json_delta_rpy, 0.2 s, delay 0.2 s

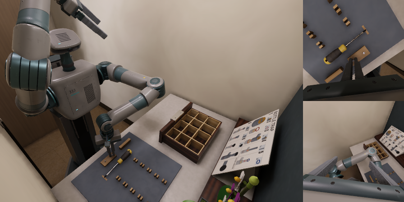R 276 88 677, 18 67 -72, 84 -48 -24, 128. L 422 -85 39, 0 0 -100, -53 -85 0, 8. Base. Camera 914 -410 849, -45 66 -60, 81 58 3

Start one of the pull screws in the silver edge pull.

{"left": {"position": {"x": 0.1, "y": -0.1, "z": 9.7}, "grip": 0.00}}
